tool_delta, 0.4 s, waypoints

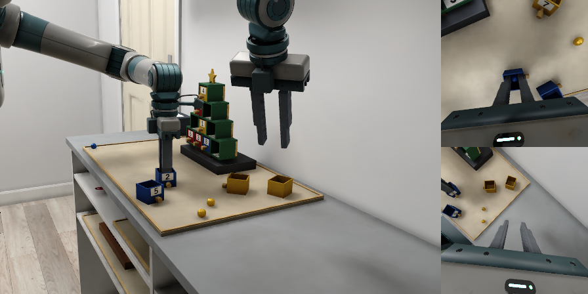R 108 188 763, 16 93 34, 91 0 -42, 34. L -133 365 1022, 0 100 1, 33 1 -94, 21. Base. Camera 395, 1 26 96, 100 -3 0

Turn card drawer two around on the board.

R500500500501500499500 L500500487500500500500 B500500500
